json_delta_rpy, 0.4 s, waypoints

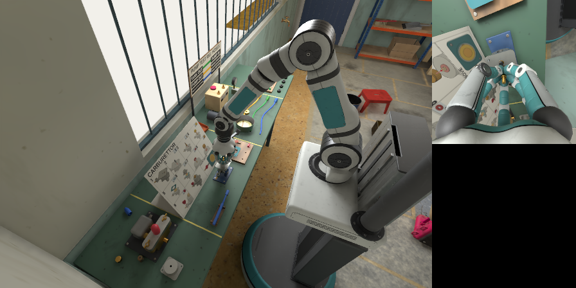R 480 -5 114, 0 1 -100, -29 96 1, 4, tips 0 -11 146, 10 -3 146, 6 8 147, -5 8 147, -10 -3 146. Base. Camera 236 612 935, 28 -62 -73, -91 -40 -1

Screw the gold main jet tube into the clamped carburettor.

{"arm": {"position": {"x": -0.1, "y": -0.1, "z": 1.1}, "rotation": {"roll": -0.6, "pitch": 0.0, "yaw": -48.1}, "grip": 0.00, "thumb": {"thumb_x": 0.0, "thumb_y": 11.8, "thumb_z": -7.0}, "index": {"index_x": -17.4, "index_y": 6.0, "index_z": -11.6}, "middle": {"middle_x": -11.0, "middle_y": -14.8, "middle_z": -12.0}, "ring": {"ring_x": 10.8, "ring_y": -16.8, "ring_z": -13.6}, "little": {"little_x": 16.7, "little_y": 4.7, "little_z": -11.1}}}
